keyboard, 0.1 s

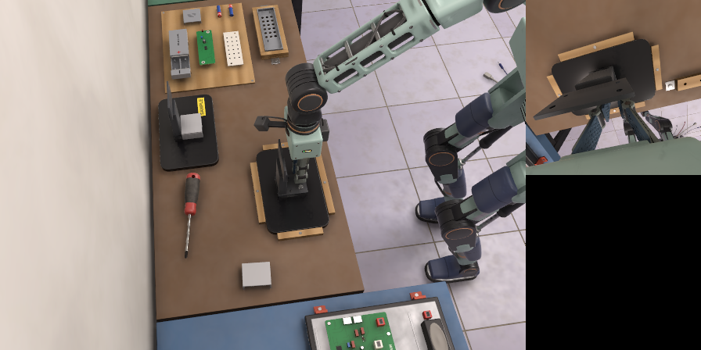R 62 957 598, 0 100 0, -14 0 99, 15. Base. Camera 1809, -2 85 52, 100 2 0

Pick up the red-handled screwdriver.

> r7
